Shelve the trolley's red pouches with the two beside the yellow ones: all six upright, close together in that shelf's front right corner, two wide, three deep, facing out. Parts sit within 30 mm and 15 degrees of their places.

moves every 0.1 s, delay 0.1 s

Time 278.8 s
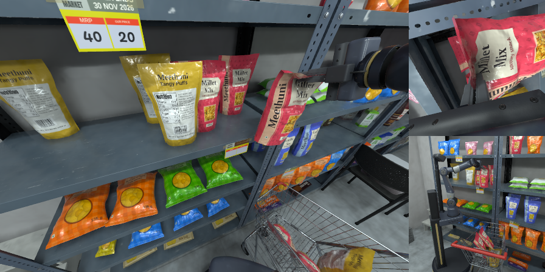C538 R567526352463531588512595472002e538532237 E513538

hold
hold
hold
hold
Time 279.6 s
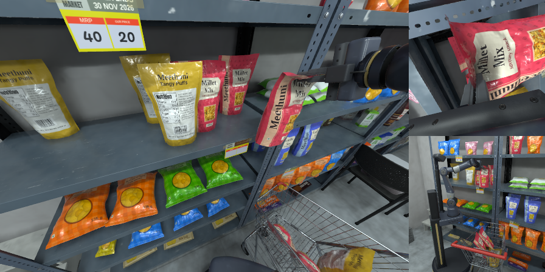C538 R567526352463531588512595472002e538532237 E513538

hold
hold
hold
hold
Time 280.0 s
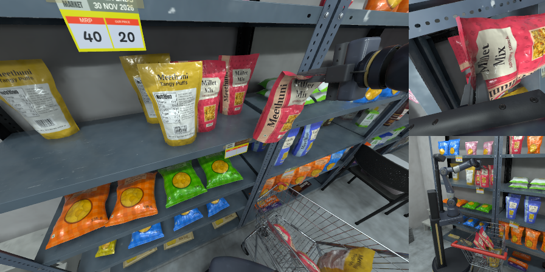C538 R567526352463531588512595472002e538532237 E513538

hold
hold
hold
R500499502501499500500
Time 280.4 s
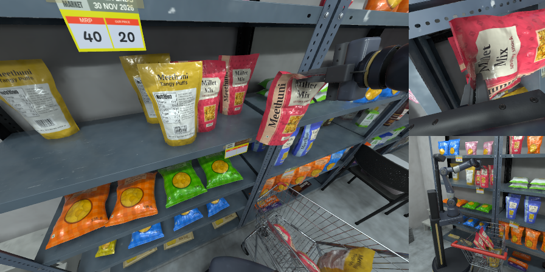C538 R567526352463531588512595472002e538532237 E513538

R498499505500498500500
R496500510500498500500
R495500515500497500500
R493500520499496500500
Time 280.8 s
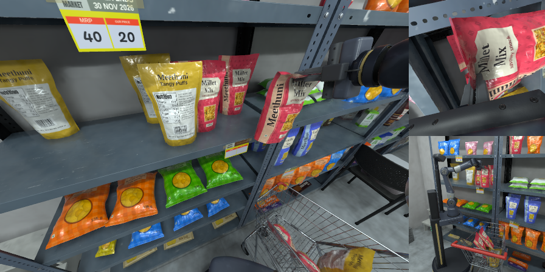C538 R566526355461532587513595471002e539532239 E513538

R491501524499496500500
R488500529
R487498533
R486498536
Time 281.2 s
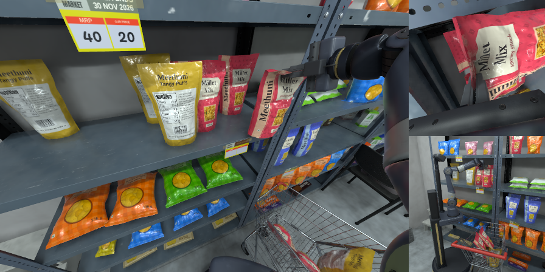C538 R560527369457533584515594470002e546531247 E513538

R485498539501500500500
R485498538
R486498536
R488499533
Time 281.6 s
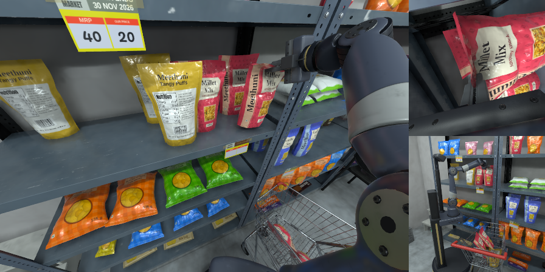C538 R553527383457534584515594470002e550531256 E513538

R490499530
R493500526
R494500523
R495500518
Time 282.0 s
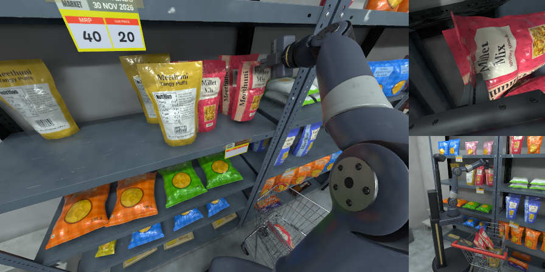C538 R549528397457534584515594470002e553533268 E513538

R497500513
R498502508
R499502504
R500501501
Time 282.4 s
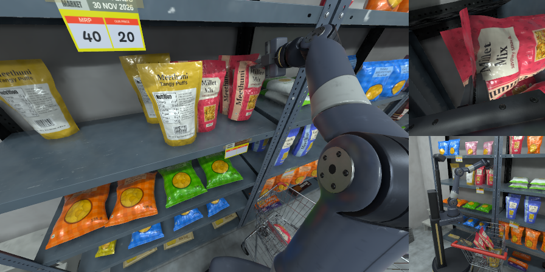C538 R547529402457534584515594470002e553534274 E513538

R501501499
hold
hold
hold
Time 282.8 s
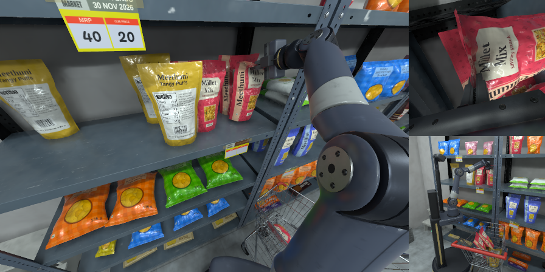C538 R547530403457533584515594470002e553534274 E513538

R500498498
hold
R500497497
hold
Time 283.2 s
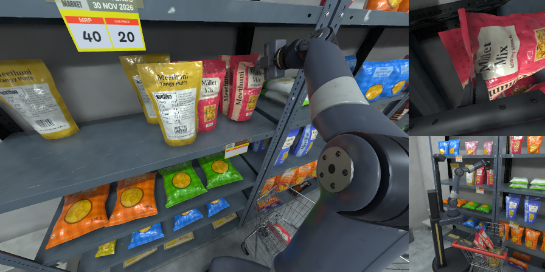C538 R547530403457533584515594470002e553534274 E513538

hold
hold
hold
hold
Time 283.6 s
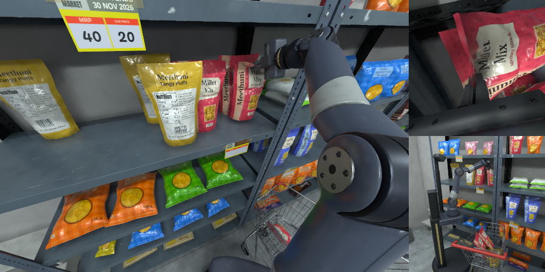C538 R547530402457533584515594470002e553534274 E513538

R500499498
R500501498
R500503499
R501504499
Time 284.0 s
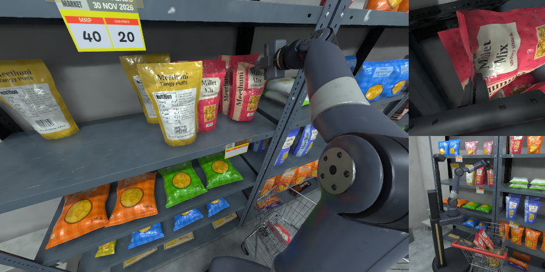C538 R547530402457533584515594470002e553534273 E513538

R501504499
R501503498
R500504498
R500504498
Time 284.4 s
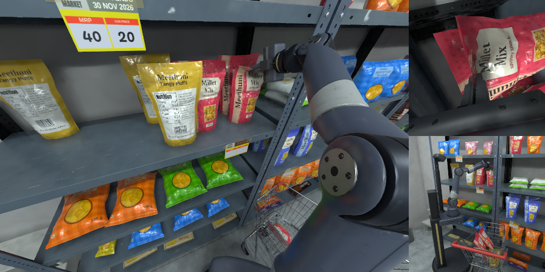C538 R547533402457533584515594470002e553534273 E513538

R500504499
R501505499
R501505499
R501496498
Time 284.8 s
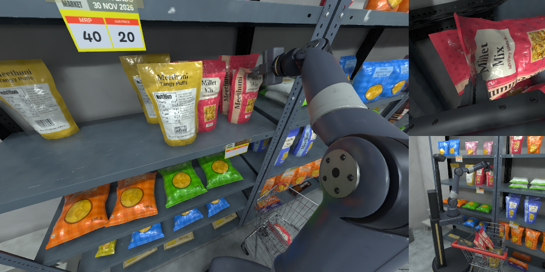C538 R547535402457533584515594471002e553534272 E513538

hold
R500497499
hold
hold
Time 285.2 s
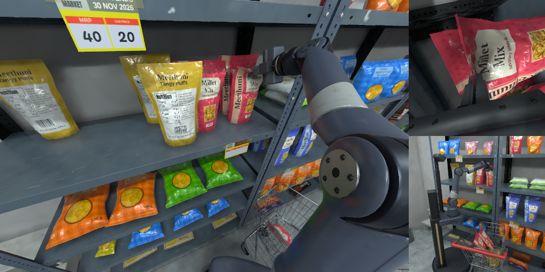C538 R547534402457533584515594470002e553534272 E513538

hold
hold
hold
hold
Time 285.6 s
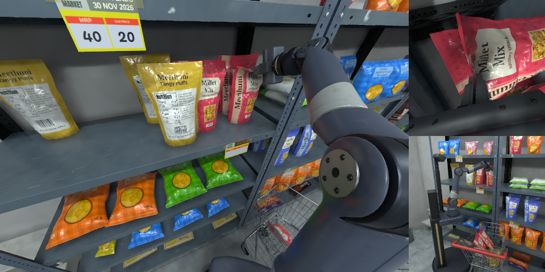C538 R547534402457533584515594470002e553534272 E513538

hold
hold
hold
hold
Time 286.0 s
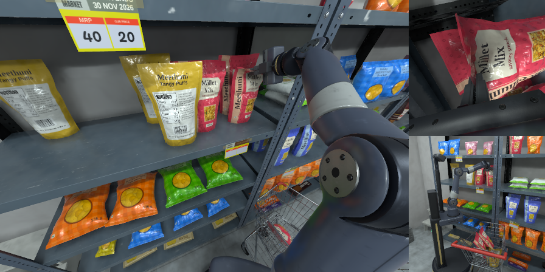C538 R547534402457533584515594470002e553534272 E513538

hold
hold
hold
hold
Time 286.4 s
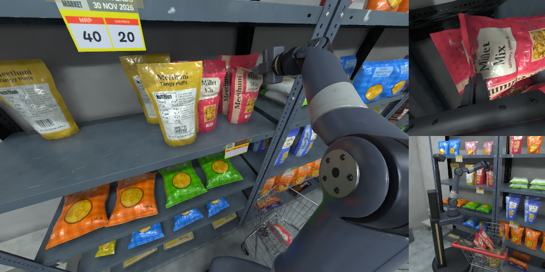C538 R547534402457533584515594471002e553534272 E513538

hold
hold
hold
hold
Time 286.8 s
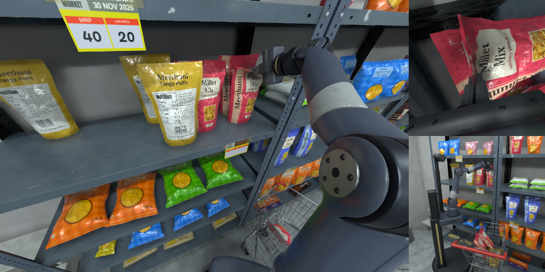C538 R547534402457533584515594471002e553534272 E513538

hold
R499500502498500499500
R498501506496500498500
R497502507496500498500
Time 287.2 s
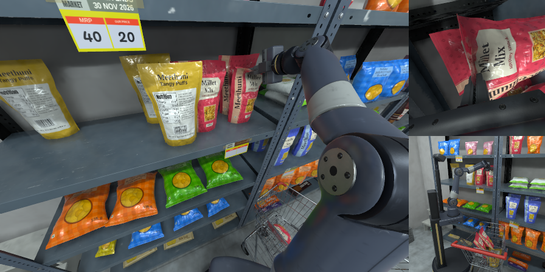C538 R546534403458535583516594469002e553534273 E513538

R497502507496500498500
R497502506496500498500
R497501506496500499500
R498498503
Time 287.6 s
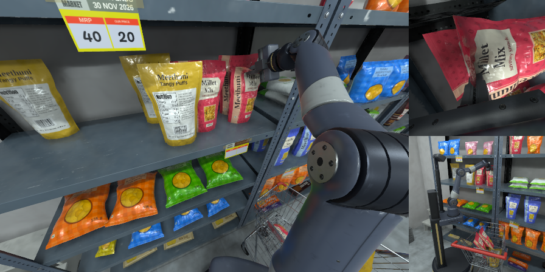C538 R545536407459542581519591462002e554536280 E513538

R499495501500500500540
R500493500501500500540
R500494501501500500540
R500494501501500500540
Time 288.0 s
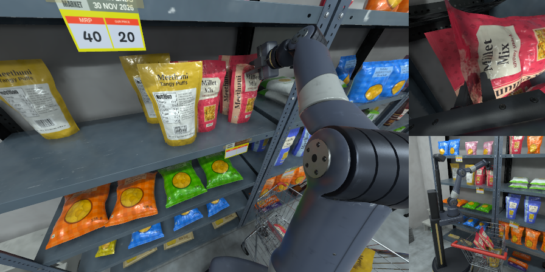C538 R544534408459542581519591462021e554537281 E513538

R499493500501500500540
R500494500501500501535
R500494500
R500493500
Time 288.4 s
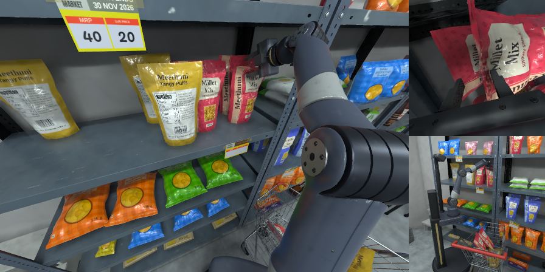C538 R544531409459541581518591463062e554538283 E513538

R499493500
R500494500501500500500
R500494500
hold
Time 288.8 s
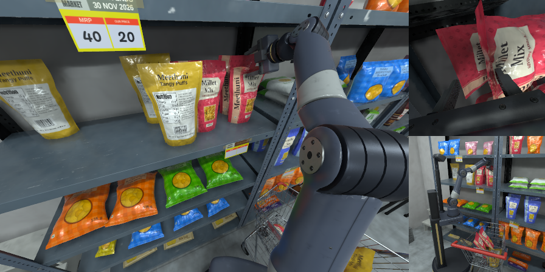C538 R544529409459541581518591464070e554538284 E513538

hold
R502502496
R503505493
R504506492
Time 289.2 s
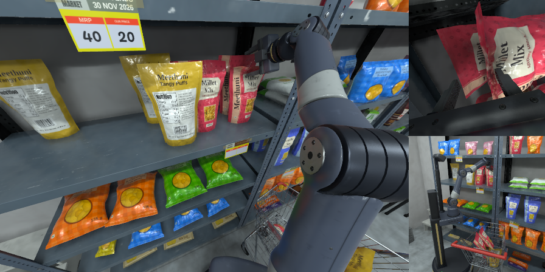C538 R544529408459540582518591464070e554538284 E513538

R504507491
R505507490
R505507489
R506507487
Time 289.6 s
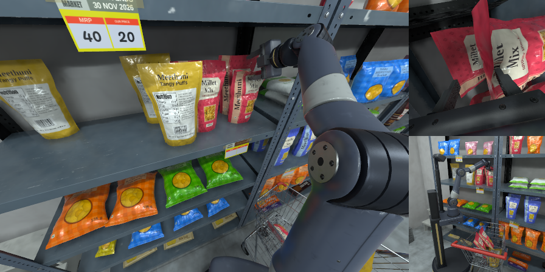C538 R546533404459540582518592464070e554535277 E513538

R507507484
R509506481
R510505478
R511504476
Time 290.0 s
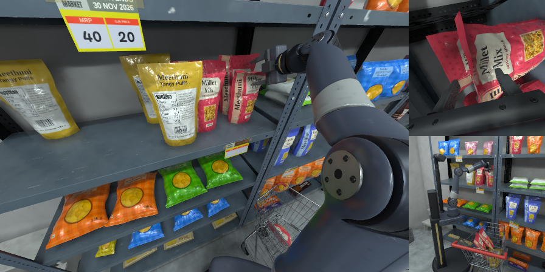C538 R549536398459540582518592464070e553534272 E513538

R512503474
R512502475
R511500478
R506500487
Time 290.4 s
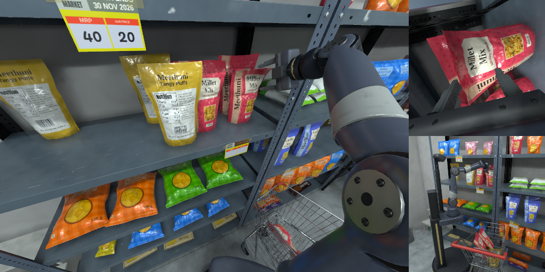C538 R555537387459540582518592464070e552531261 E513538

R502500496
hold
hold
hold
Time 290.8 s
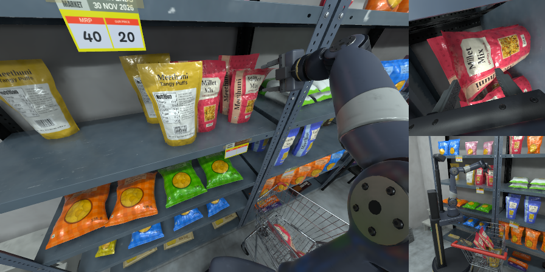C538 R555537386459540582518592464070e551531260 E513538

hold
hold
R501500500
hold
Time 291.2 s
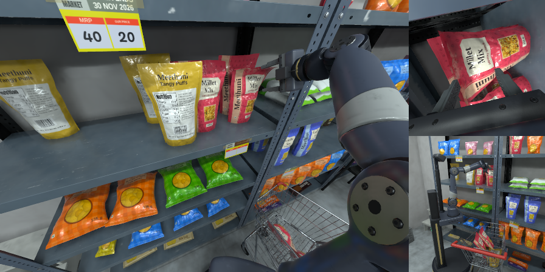C538 R555537386459540582518591464070e551531260 E513538

hold
hold
hold
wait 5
R506500484
